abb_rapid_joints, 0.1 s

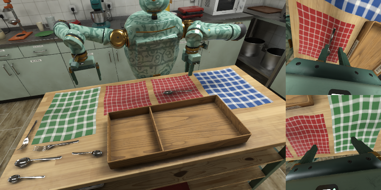R joints 43 110 -21 122 145 -110 59, 352 -448 183, 0 0 -100, 0 -100 0, 110. L joints 110 33 -83 120 141 -118 36, 416 101 150, 0 0 -100, 100 -3 0, 31. Torso joints 227. Base. Camera 1074 -323 606, -75 17 -63, 27 96 -6
T_ROB_R: MoveAbsJ [43.4,109.7,-20.7,122.2,145.4,-109.7,59.1], vmax, fine, tool0;
T_ROB_R: g_MoveTo 110.0;
T_ROB_L: MoveAbsJ [110.2,32.5,-83.3,119.5,140.5,-118.1,36.3], vmax, fine, tool0;
T_ROB_L: g_MoveTo 31.4;
Set_torso [227.1];
Set_base [0.0,0.0,0.0];

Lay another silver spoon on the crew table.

T_ROB_R: MoveAbsJ [43.4,109.6,-20.7,122.2,145.4,-109.7,59.0], vmax, fine, tool0;
Set_base [-11.9,-27.4,3.4];
